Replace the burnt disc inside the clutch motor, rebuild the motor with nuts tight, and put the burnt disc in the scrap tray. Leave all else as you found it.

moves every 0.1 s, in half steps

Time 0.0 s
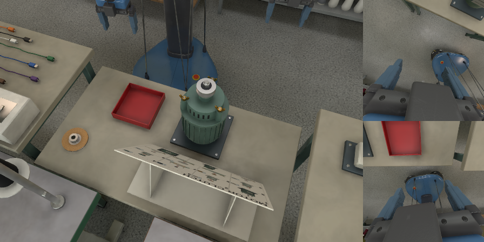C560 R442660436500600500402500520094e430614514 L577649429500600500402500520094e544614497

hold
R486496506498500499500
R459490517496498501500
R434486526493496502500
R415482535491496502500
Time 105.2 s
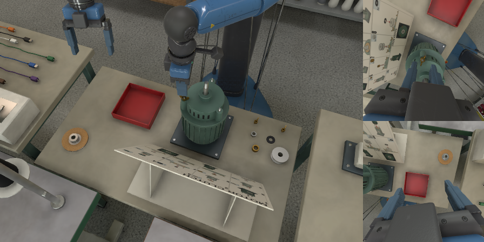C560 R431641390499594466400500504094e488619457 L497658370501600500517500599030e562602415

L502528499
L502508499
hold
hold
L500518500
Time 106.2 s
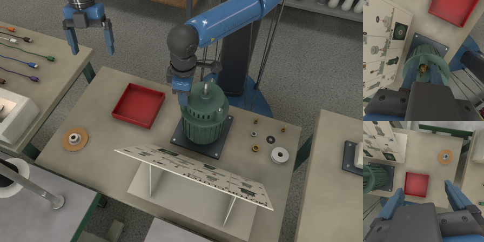C560 R432641390499594466400500504094e488619457 L497670369500600500516500599030e562602415

L500500500500500500470
hold
hold
hold
hold
hold
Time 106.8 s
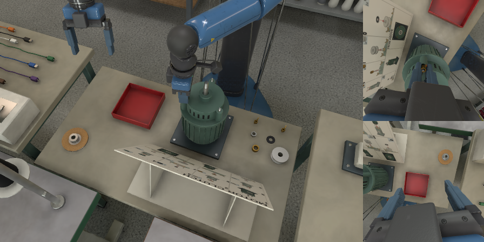C560 R432641390499594466400500503094e488619457 L497670369500600500516500599012e562602415

hold
hold
L500500500500454500500
L500500500500408500500
L500500500500392500500
L500500500500390500500
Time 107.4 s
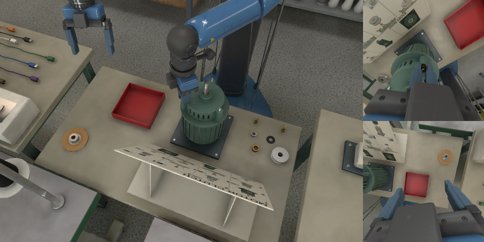C560 R432641390499594466400500503094e488619457 L497670369500600500452500588012e562602415

L500500500499390502500
L500500500499400502518
L500500500500438500500
L500500500500478500500
hold
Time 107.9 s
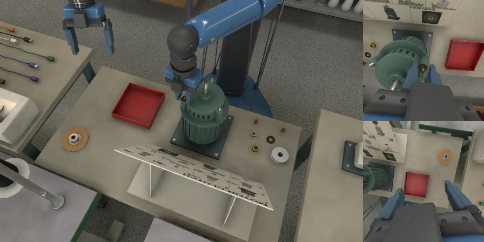C560 R432641390499594466400500503094e488619457 L497670369500600500411500546030e562602415

hold
hold
L501498504
L503492524
L504486543
L495488538
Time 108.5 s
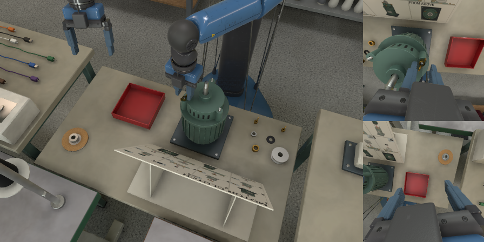C560 R432641390499594466400500503094e488619457 L497669372500600500411500546030e564604418

L483496522
L476498510
L476498505
L476498497
L478498489
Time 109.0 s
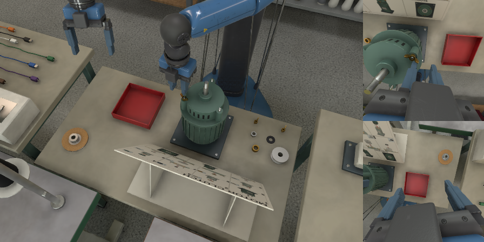C560 R432641390499594466400500503094e488619457 L492668376500600500411500546030e560602418

L482498482
L489498474
L486498463
L482500455
L496500465
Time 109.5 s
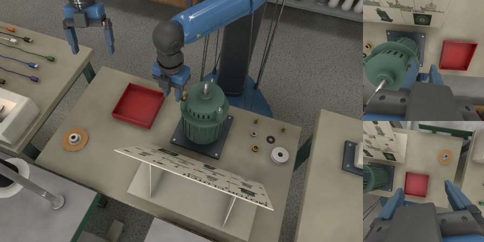C560 R432641390499594466400500504094e488619457 L488668369500600501411500546030e554595412

L513500479
L524500490
L526500495
L525500501
L522500511
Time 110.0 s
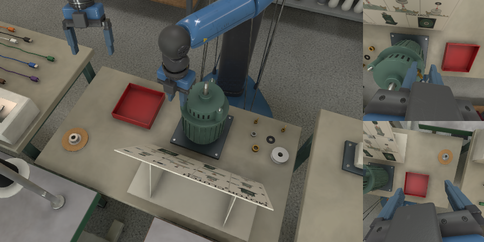C560 R431641390499594466400500504094e488619457 L492668366500600500411500546030e558598412

L518500518
L513502527
L516502538
L518500545
L504498537
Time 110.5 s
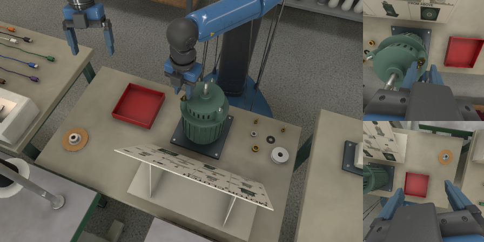C560 R432641390499594466400500503094e488619457 L497668373500600500411500546030e564604418

L486498521
L476500510
L474500505
L476498497
L479498487
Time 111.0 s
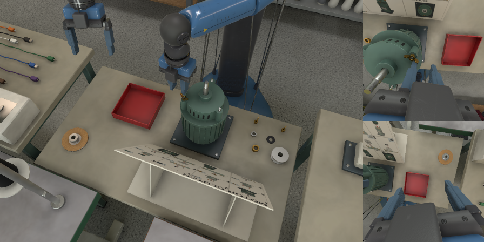C560 R432641390499594466400500503094e488619457 L492668377500600500411500546030e560602418

L485498481
L488498476
L484498464
L482498455
L496500463
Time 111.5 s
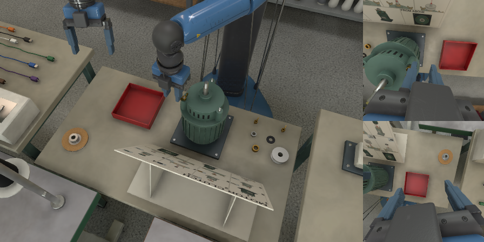C560 R432641391499594466400500504094e488619457 L488668370500600500411500546030e554595412

L514500479
L524498490
L526498495
L526498504
L522500511
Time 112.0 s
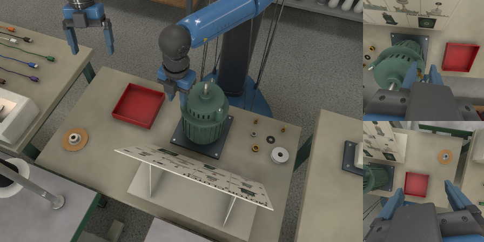C560 R432641390499594466400500504094e488619457 L493668366500600500411500546030e558598412

L515500519
L513502527
L516502538
L518500545
L504498537
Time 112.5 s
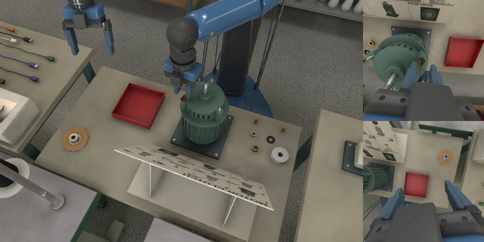C560 R432641390499594466400500503094e488619457 L496668373500600500411500546030e564604418

L487498521
L476500510
L474500505
L476500497
L478498489
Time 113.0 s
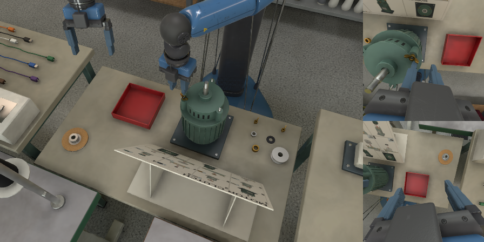C560 R432641390499594466400500503094e488619457 L493668377500600500411500546030e560602418

L485498481
L488498476
L484498464
L482498455
L496500465
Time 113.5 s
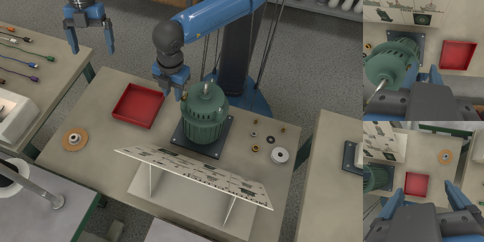C560 R432641390499594466400500504094e488619457 L488668369500600500411500546030e554595412

L514500479
L524498490
L526498495
L526498504
L522500511
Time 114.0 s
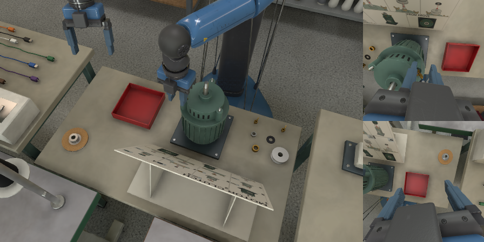C560 R431641390499594466400500504094e488619457 L492667366500600500411500546030e558598412

L516500517
L510502524
L504500516
hold
hold
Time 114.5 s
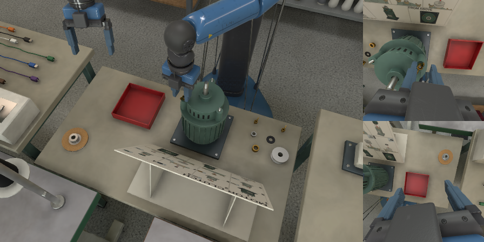C560 R432641390499594466400500503094e488619457 L495668370500600500411500546030e561601415

hold
hold
L507500496
L512504493
L509508497
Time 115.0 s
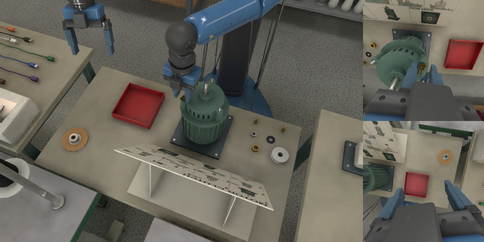C560 R432641390499594466400500503094e488619457 L496668369500600500411500546030e562602415

L504510499
L502508501
hold
hold
L500500500500500500470
hold
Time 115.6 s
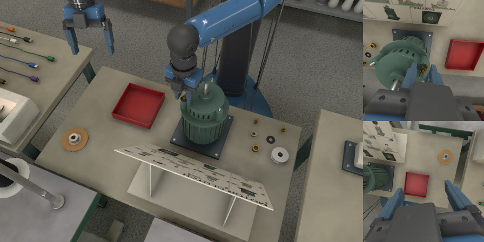C560 R432641390499594466400500503094e488619457 L497670369500600500411500546030e562602415

L500498500
hold
hold
hold
hold
hold
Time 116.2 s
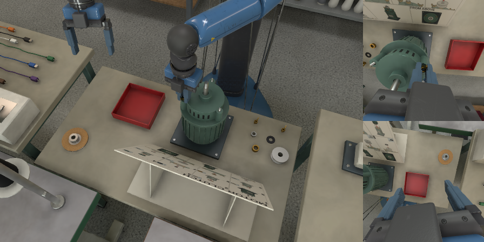C560 R432641390499594466400500503094e488619457 L497670369500600500411500546012e562602415

L500500500500492500500
L500500500500454500500
L500498500500420500500
L500496500500442500500
L500494500500480500500
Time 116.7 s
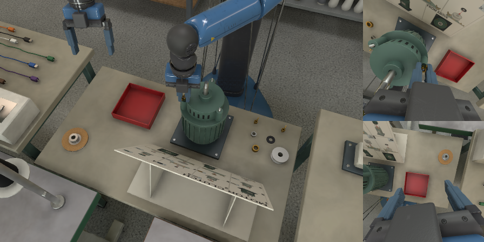C560 R432641390499594466400500504094e488619457 L497669369500600500400500508012e562602415

L501494502500496500500
hold
L500500500
L500500500
L500496500
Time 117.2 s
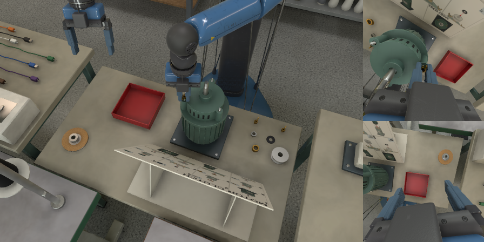C560 R432641390499594466400500503094e488619457 L497669369500600500400500506012e562602415

L500480500
L500462500
L502438501500504500500
L506422502500508500500
L520432502500508500500
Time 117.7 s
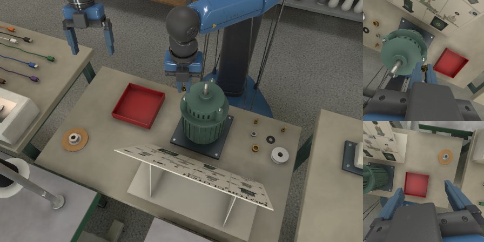C560 R432641390499594466400500503094e488619457 L497656369500600500400500509012e563603415

L541454502501508498500
L570478504501510498500
L594496505500510500500
L605504506500510500500
L608506507501510498500
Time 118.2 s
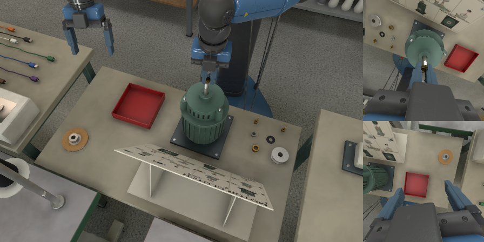C560 R432641390499594466400500503094e488619457 L517650371499600500402499518012e577611421

L607508506500510500500
L605508504498510501500
L607508504496510501500
L607510506496512499500
L605520506501512496500
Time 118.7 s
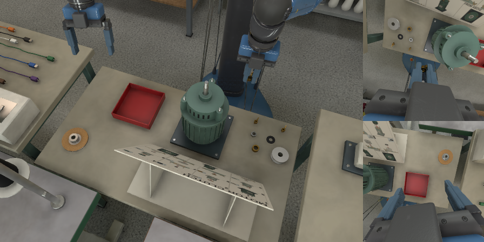C560 R432641390499594466400500503094e488619457 L546652373498600497404498528012e596618433

L603530505506512495500
L596546505503512497500
L584562504501512498500
L570576504
L555588504
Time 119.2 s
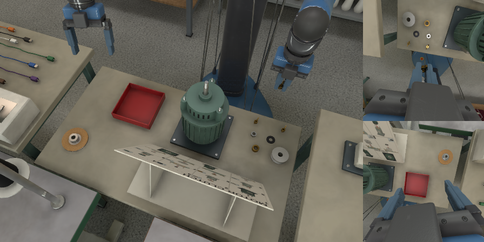C560 R432641390499594466400500503094e488619457 L571666375499600501407499537012e606620445

L537598502
L523602500
L511606499
L502606499
L500606500
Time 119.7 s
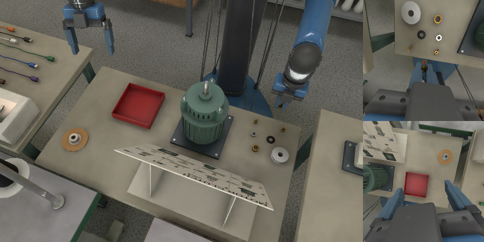C560 R432641390499594466400500504094e488619457 L577694375500600501407500537012e607620447

L500604500
L500600500
L498592499
L498572499
L500552500
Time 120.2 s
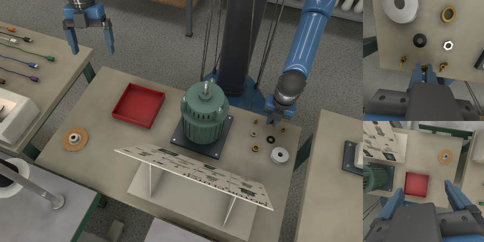C560 R432641390499594466400500504094e488619457 L577719375500600500407500537012e603620438

L500536500
L499522502
L499510502
hold
hold
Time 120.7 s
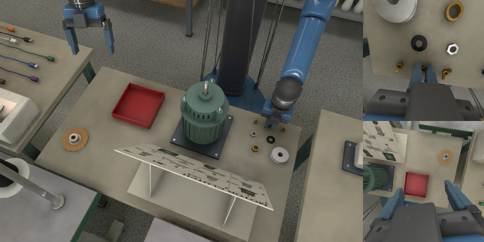C560 R432641390499594466400500503094e488619457 L577726375500600500407500537012e601619434

hold
L500500500
hold
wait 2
L500500500500500500518
hold
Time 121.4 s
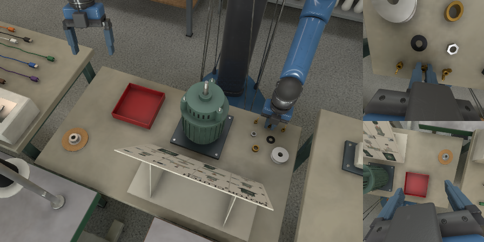C560 R432641390499594466400500504094e488619457 L577726375500600500407500537012e601619434

hold
hold
hold
hold
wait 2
L500478500
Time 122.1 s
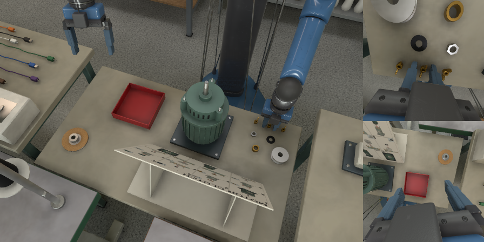C560 R432641390499594466400500504094e488619457 L577726375500600500407500537030e601619434

L500454500500500500530
L500432500498504499500
L500414500496508501500
L500404500495508503500
L500400500495508503500
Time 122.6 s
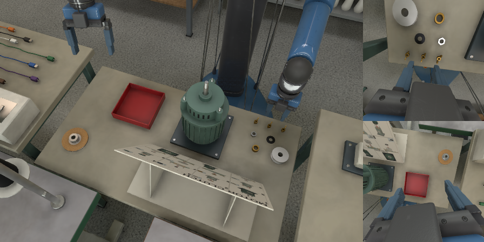C560 R432641390499594466400500503094e488619457 L577703375498600497409500542051e606620446

L500398500495510503500
L498398499495510503500
L494398498495508503500
L488398499495510503500
L476400497495512503500
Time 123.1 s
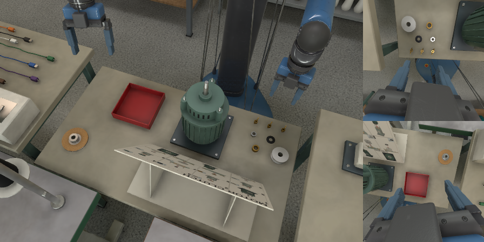C560 R432641390499594466400500503094e488619457 L575678374495600492413500549060e609620453

L463404499495512503500
L444414498494512505500
L428426496494512505500
L416440496494512505500
L407454498494512505500
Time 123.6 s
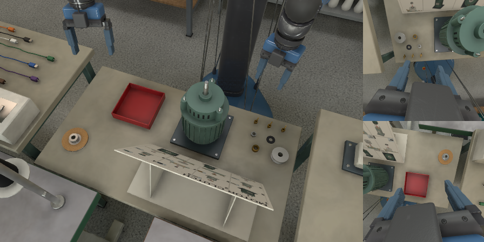C560 R432641390499594466400500504094e488619457 L556654373490598486420500559060e606620446

L401470498494510505500
L397482497496510505500
L397488497496510505500
L397492497496508505500
L399494497496508505500
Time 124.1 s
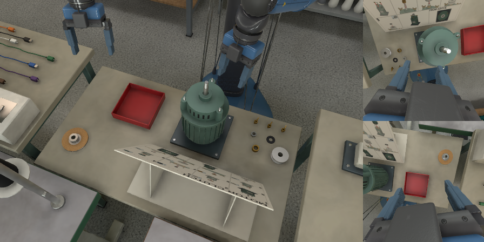C560 R432641390499594466400500504094e488619457 L528650372485597483425500566060e594618434

L404494499496508505500
L425496499496508505500
L451496498
L475498499499502502500
hold
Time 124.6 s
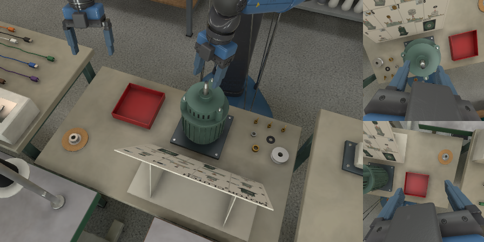C560 R431641390499594466400500504094e488619457 L513650371482597482428500570060e584615429

hold
hold
hold
hold
L500520500
L500542500
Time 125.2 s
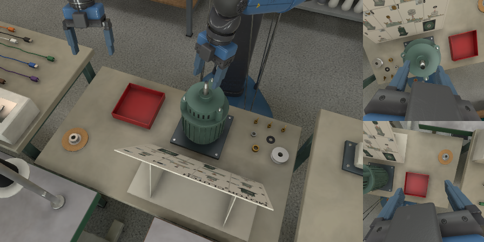C560 R432641390499594466400500504094e488619457 L513651371482597482428500570060e584616429

L500556500
L500558500
L500554500
L500548500
L502534501
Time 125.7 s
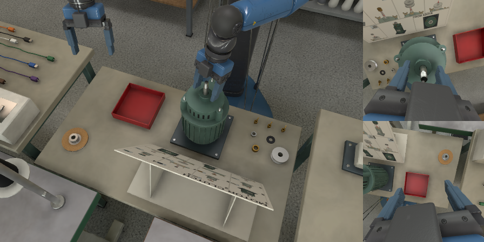C560 R432641390499594466400500504094e488619457 L513666371482597482428500570060e586616430

L501522502
L500510500
L500502500
hold
L500498500500500500460
L500500500500500500460
L500500500500500500460
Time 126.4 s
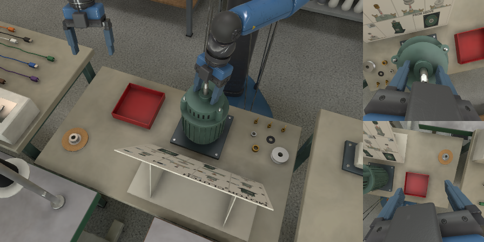C560 R432641390499594466400500503094e488619457 L513670371482597482428500570060e586616431

hold
L500498500500500500460
L500498500500500500460
L500498500500500500490
L500498500500500500490
L500498500500500500490
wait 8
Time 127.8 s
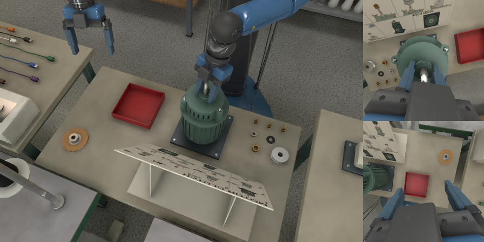C560 R432641390499594466400500503094e488619457 L513670371482597482428500570039e586616431

L499474502
L499452502
L500440500
L502434501
L502432501
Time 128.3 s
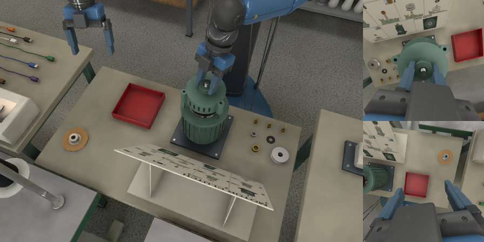C560 R432641390499594466400500503094e488619457 L513657371482597482428500570039e585616430

L500436500
L500436500
L500436500
L499444502
L500456500
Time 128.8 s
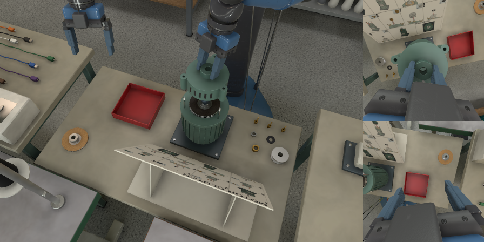C560 R432641390499594466400500503094e488619457 L513641371482597482428500570039e582615427

L500476500
hold
hold
hold
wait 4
R524506497496492501460 L526498491498496501500
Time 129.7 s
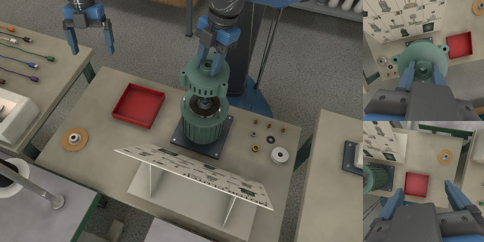C560 R432641390499594466400500503094e488619457 L513638371482597482428500569039e581614426

R550514492494484500460 L552498480498492501500
R576520489490478499460 L577498473500488500500
R591522487487472500460 L593496467500484500500
R598526485486470498465 L599498462500484500500
R598526485487470496500 L599498462500484500500
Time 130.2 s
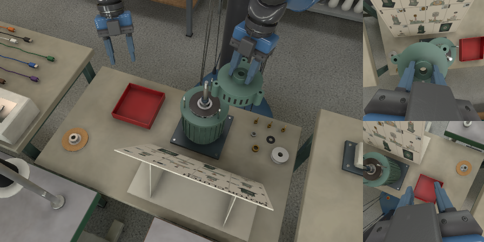C560 R455648387509590457402500479042e500620467 L537638362484596479420499560039e591617429

R598528485487470496500 L597500462501482498500
R598528485487468496500 L597502462501480498500
R598526485485468494500 L596508464500478500500
R600526486485470494500 L596516464498478499500
R600526488487470494500 L589530466499484498500
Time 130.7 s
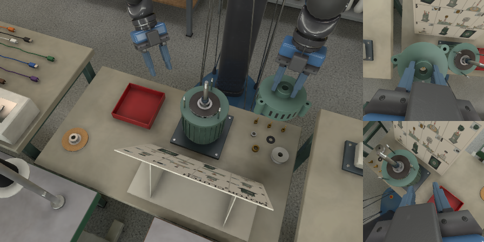C560 R483656383527583451413499451042e508619478 L563641352488597477410500543039e599619432

R600526488488470492500 L577540471501492498500
R599524481488468490500 L549544481500496500500
R595522474488470490500 L521540492
R584518462493482494500 L505522497
R569512451 L500506500
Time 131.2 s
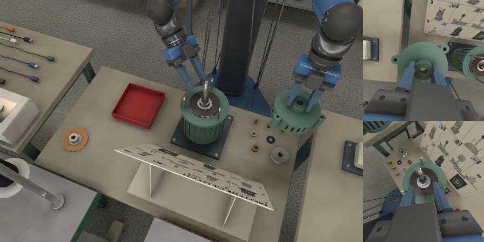C560 R507662377543577453426500433042e505619481 L573651349489597477409500541039e603619435

R551506453499498498500
R534502464
R516500480
hold
hold
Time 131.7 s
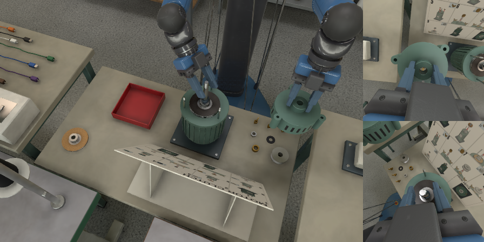C560 R515663370544577453427500432042e502620476 L573651349489597477409500541039e603619435

R499498502
hold
hold
R498518501
R498536501
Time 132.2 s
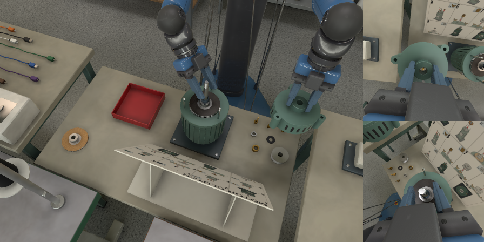C560 R515665370544577453427500432042e502620476 L573651349489597477409500541039e603619435

R497540503
R497534503
R498526501
R499518502
R500510500
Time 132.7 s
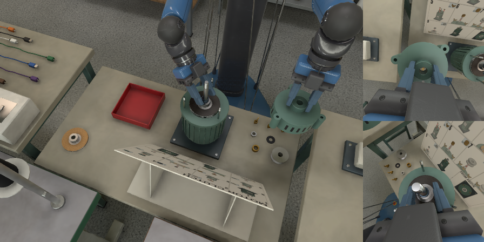C560 R514673370544576453427500432042e502620476 L573651349489597477409500541039e603619435

hold
hold
R501498502500500500460
R499498502500500500460
R499500502500500500460
R500500500
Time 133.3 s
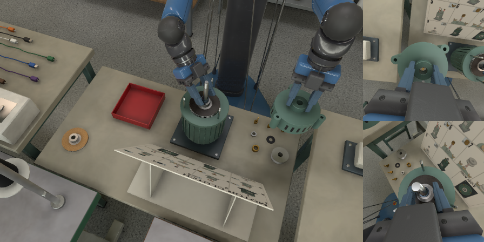C560 R514673370544577453427500432042e502620476 L573651349489597477409500541039e603619435

R500498500500500500460
R500498500
hold
hold
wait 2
R500478500
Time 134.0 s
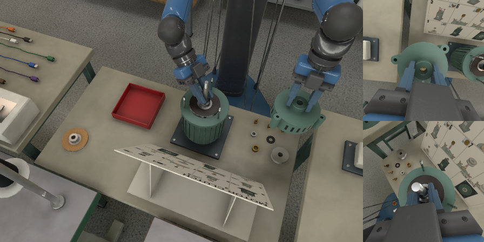C560 R514673370544577453427500432023e502620476 L573651349489597477409500541039e603619435

R500456500
R499444502
R501438502
R502436501
R501438498
